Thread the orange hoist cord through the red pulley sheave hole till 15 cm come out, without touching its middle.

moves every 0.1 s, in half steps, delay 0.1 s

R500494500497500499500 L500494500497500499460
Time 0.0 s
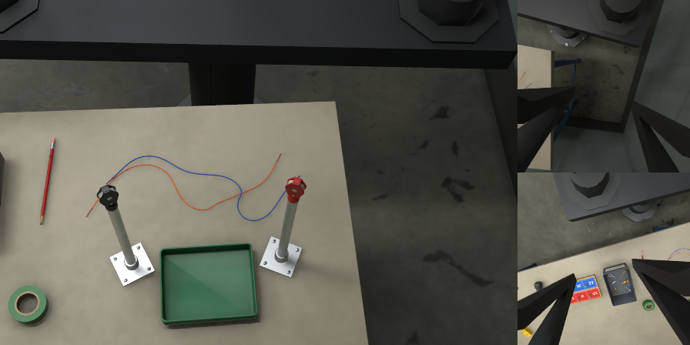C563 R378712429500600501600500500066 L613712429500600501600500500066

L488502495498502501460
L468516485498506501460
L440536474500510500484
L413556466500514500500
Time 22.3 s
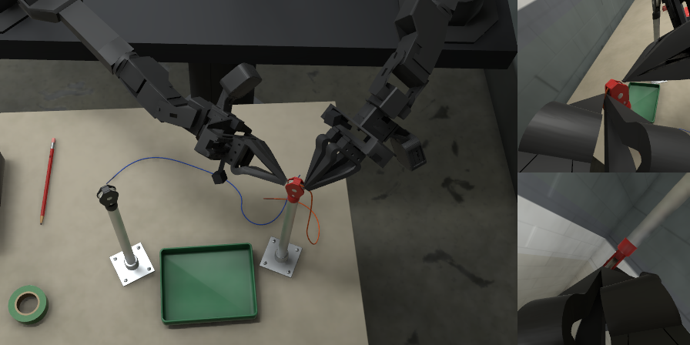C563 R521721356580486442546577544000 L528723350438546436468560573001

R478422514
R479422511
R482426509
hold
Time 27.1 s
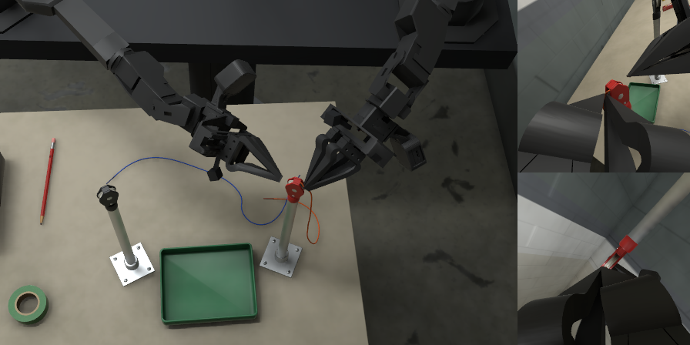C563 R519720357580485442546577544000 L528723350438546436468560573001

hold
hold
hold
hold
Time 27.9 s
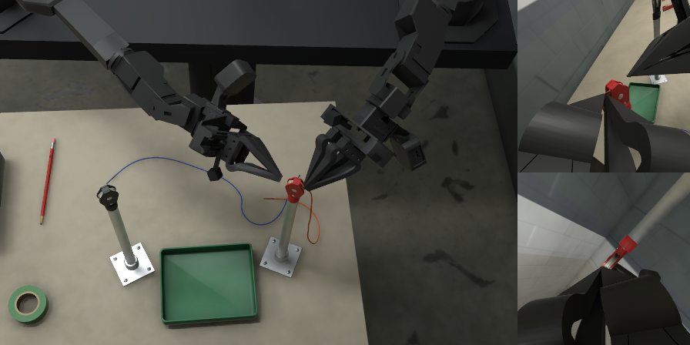C563 R519720357580485442546577544000 L528723350438546436468560573001

hold
hold
hold
hold
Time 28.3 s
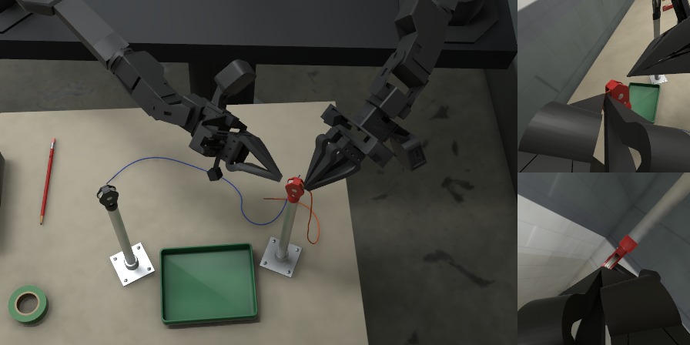C563 R519720357580485442546577544000 L528723350438546436468560573001

hold
hold
hold
hold
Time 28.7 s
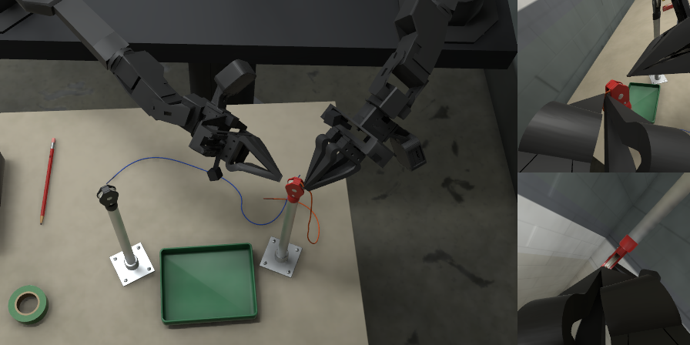C563 R519720357580485442546577544000 L528723350438546436468560573001

hold
hold
hold
hold
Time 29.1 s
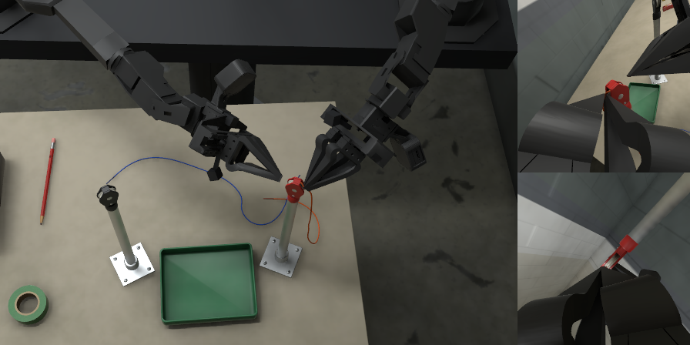C563 R519720357580485442546577544000 L528723350438546436468560573001

hold
hold
hold
hold
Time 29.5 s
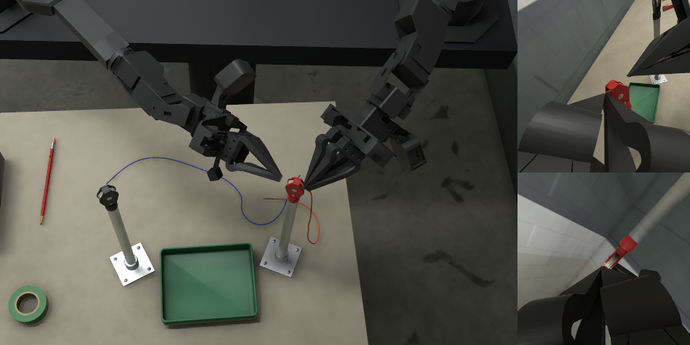C563 R519720357580485442546577544000 L528723350438546436468560573001

hold
hold
hold
hold
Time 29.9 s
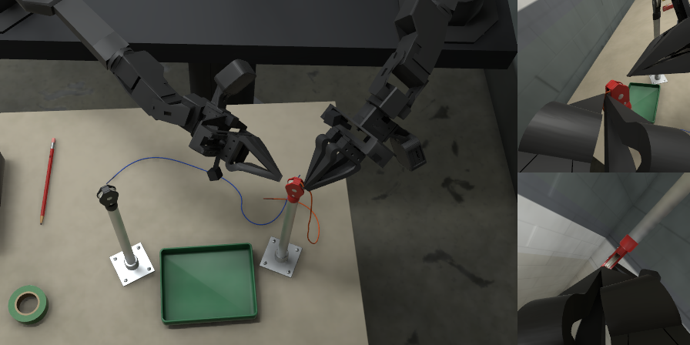C563 R519720357580485442546577544000 L528723350438546436468560573001

hold
hold
hold
hold
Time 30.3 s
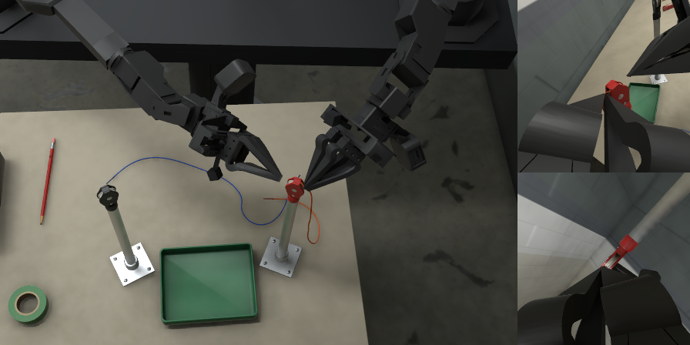C563 R519720357580485442546577544000 L528723350438546436468560573001

hold
hold
hold
hold
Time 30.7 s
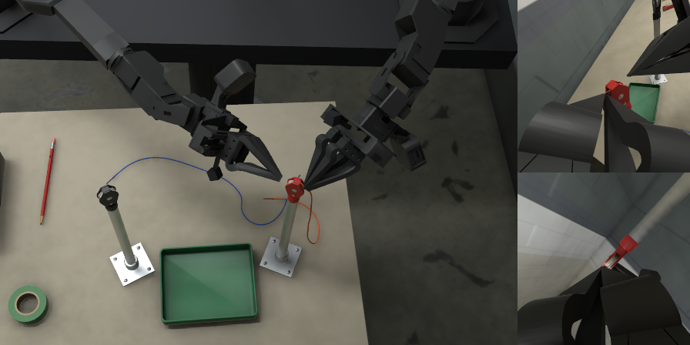C563 R519720357580485442546577544000 L528723350438546436468560573001

hold
hold
hold
R488432508494500492512 L502476499
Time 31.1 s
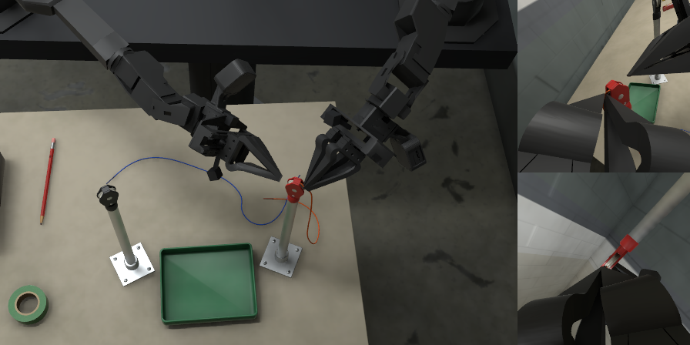C563 R519720357580485442546577544000 L528723350438546436468560573001

L506478499496500502500
L513476498496502502500
L518476495497502504500
L523474493
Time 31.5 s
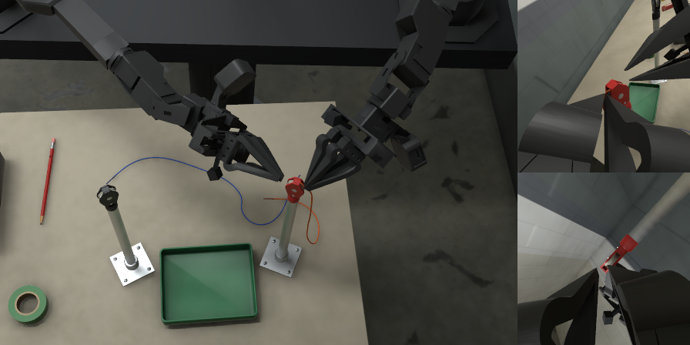C563 R519720357580485442546577544012 L529723350438546437469560574001

L525474492
L525474492497500504500
L523476493
L525476492498500501500
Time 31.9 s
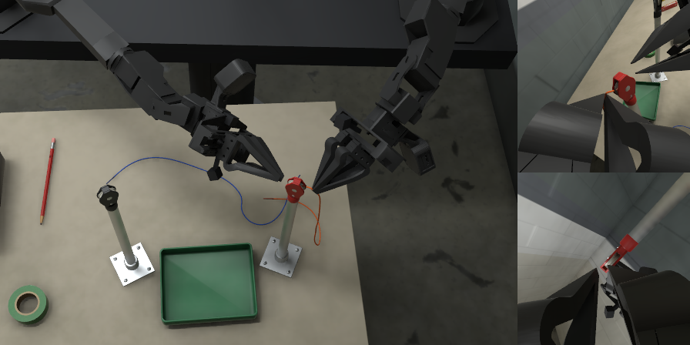C563 R519720357580485442546577544012 L532723349437546438469559575001

L530476489
L530476489
L529474487496496500500
L528474488
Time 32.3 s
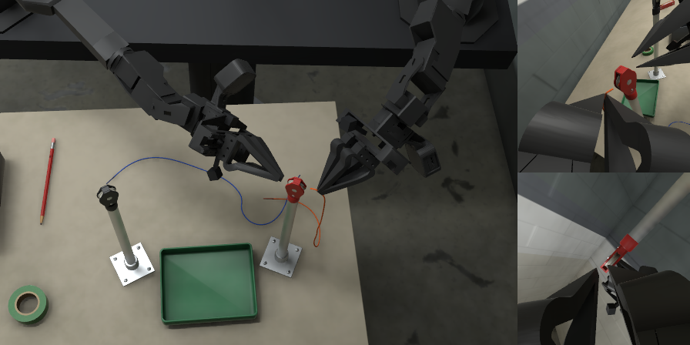C563 R519720357580485442546577544012 L533724349437547439471559576001

hold
hold
hold
hold
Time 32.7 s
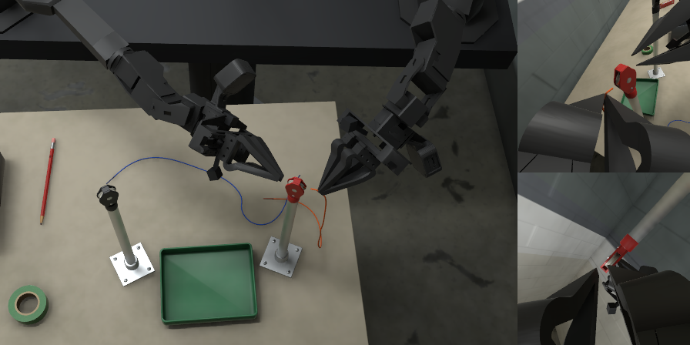C563 R519720357580485442546577544012 L534724349437548439471558576001

hold
hold
hold
hold
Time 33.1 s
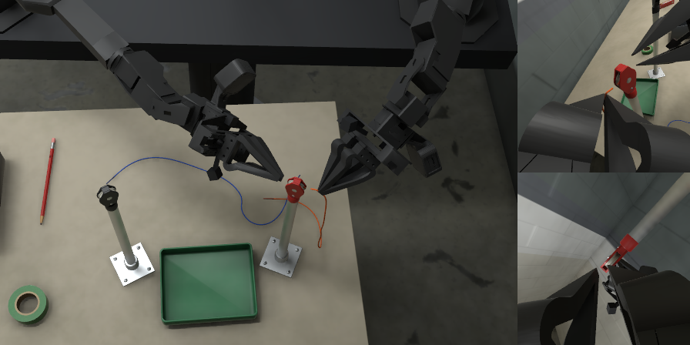C563 R519720357580485442546577544012 L534724349437548439471558576001

hold
hold
hold
hold
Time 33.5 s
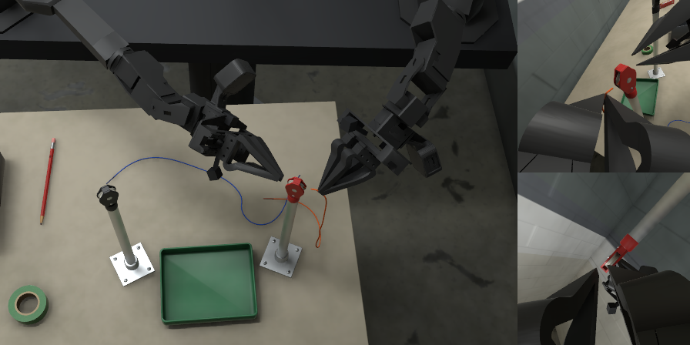C563 R519720357580485442546577544012 L534724349437548439471558576001

hold
hold
L525470487
hold
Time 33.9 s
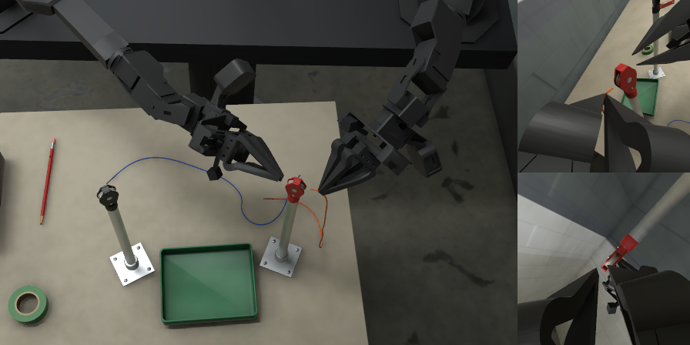C563 R519720357580485442546577544012 L534724349437548439471558576001

hold
hold
hold
hold
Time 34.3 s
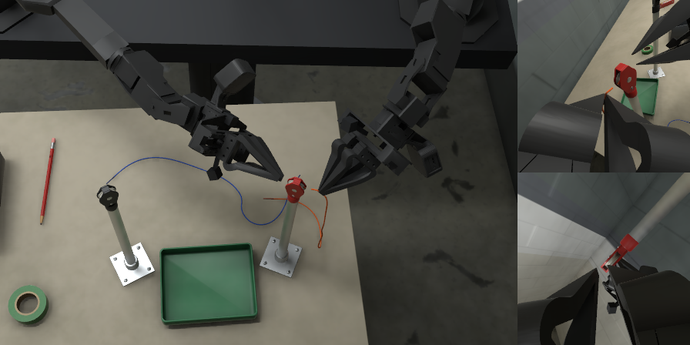C563 R519720357580485442546577544012 L534724349437548439471558576001

hold
hold
hold
hold
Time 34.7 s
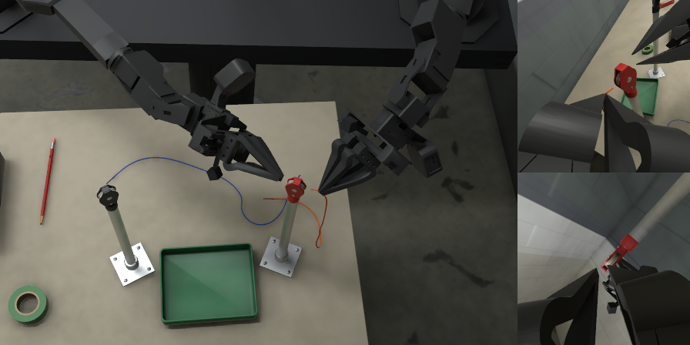C563 R519720357580485442546577544012 L534724349437548439471558576001

hold
hold
hold
hold
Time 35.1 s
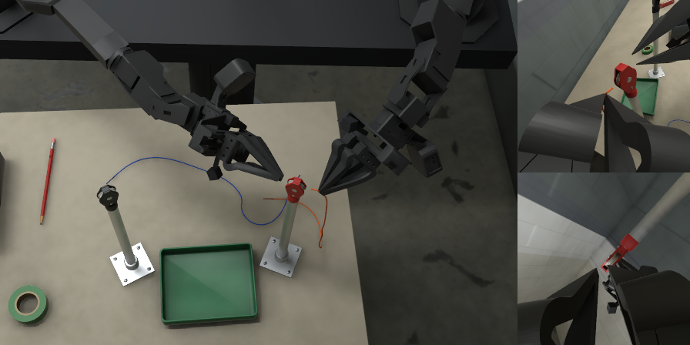C563 R519720357580485442546577544012 L534724349437548439471558576001

hold
hold
hold
hold
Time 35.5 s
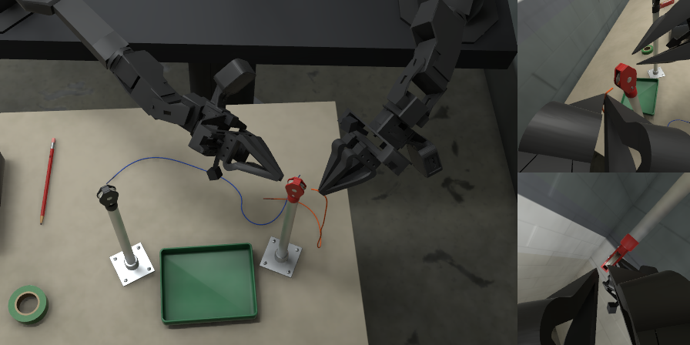C563 R519720357580485442546577544012 L534724349437548439471558576001

hold
hold
hold
hold
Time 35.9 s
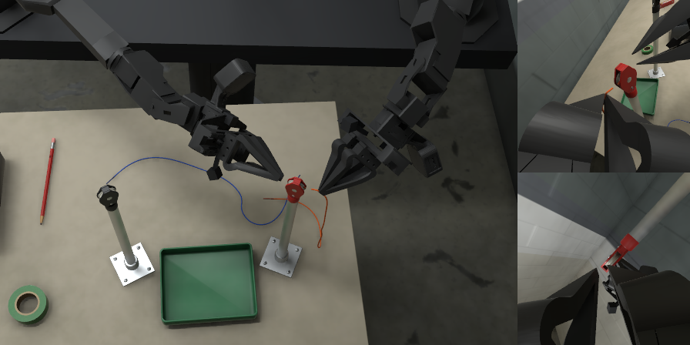C563 R519720357580485442546577544012 L534724349437548439471558576001

hold
hold
hold
hold
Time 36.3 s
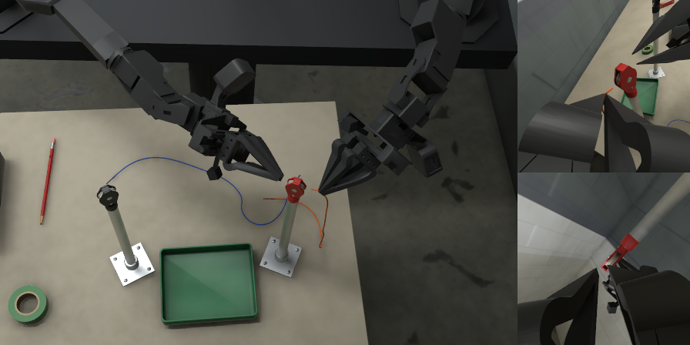C563 R519720357580485442546577544012 L534724349437548439471558576001

hold
hold
hold
hold
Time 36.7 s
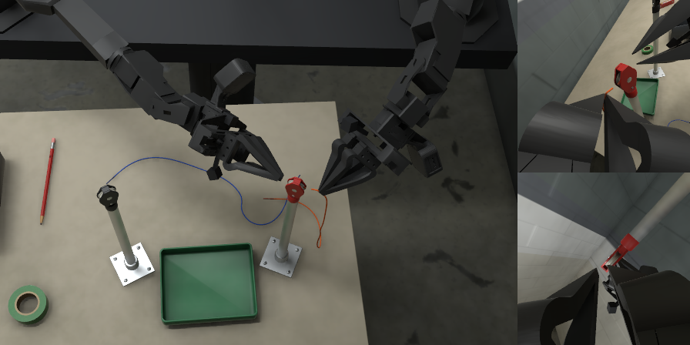C563 R519720357580485442546577544012 L534724349437548439471558576001

hold
hold
hold
hold
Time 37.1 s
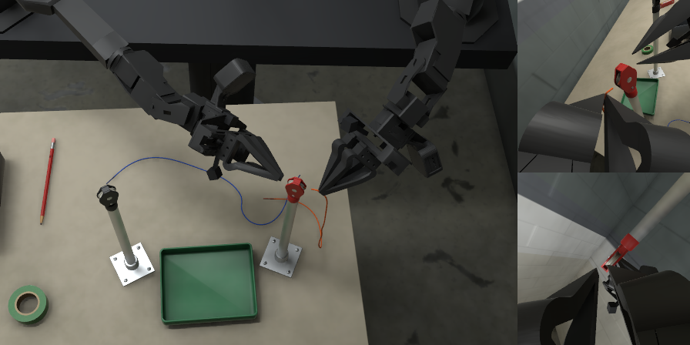C563 R519720357580485442546577544012 L534724349437548439471558576001

hold
hold
hold
hold
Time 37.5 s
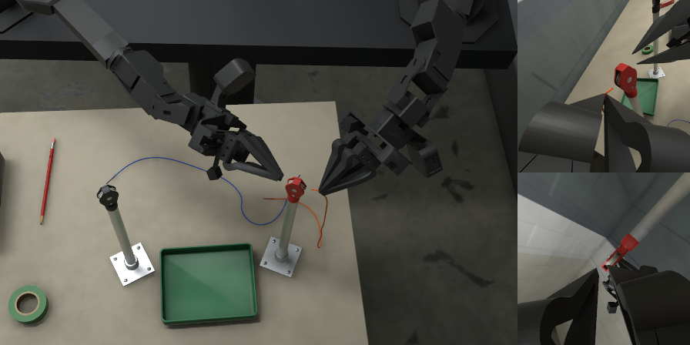C563 R519720357580485442546577544012 L534724349437548439471558576001

hold
hold
hold
hold
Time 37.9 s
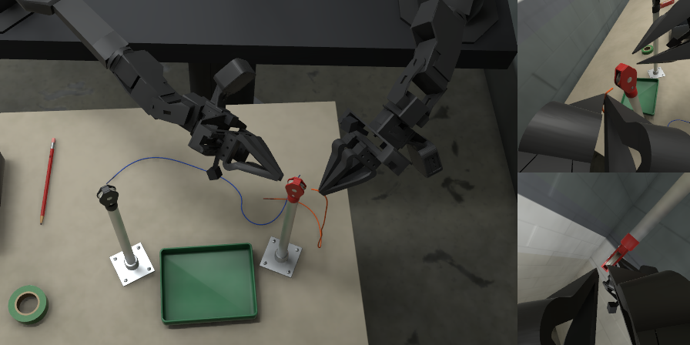C563 R519720357580485442546577544012 L534724349437548439471558576001

hold
hold
hold
hold
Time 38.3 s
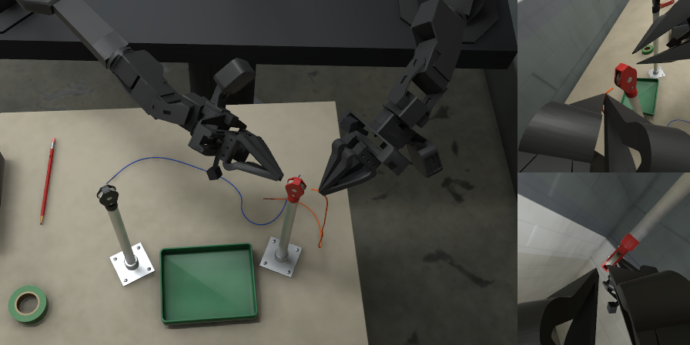C563 R519719357580485442546577544012 L534724349437548439471558576001

hold
hold
hold
hold
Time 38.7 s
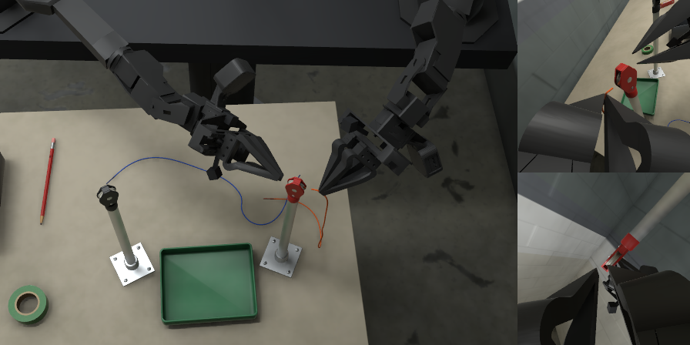C563 R519719357580485442546577544012 L534724349437548439471558576001

hold
hold
hold
hold
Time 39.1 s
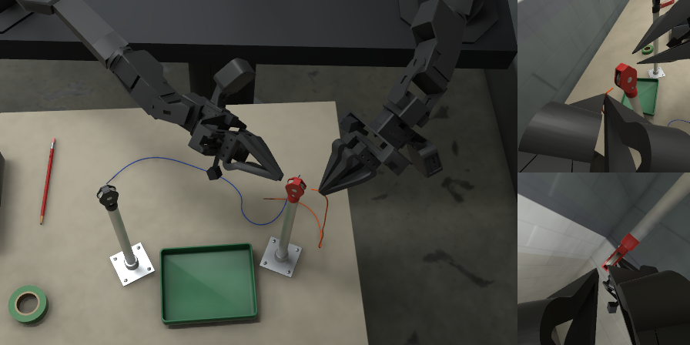C563 R519719357580485442546577544012 L534724349437548439471558576001

hold
hold
hold
hold
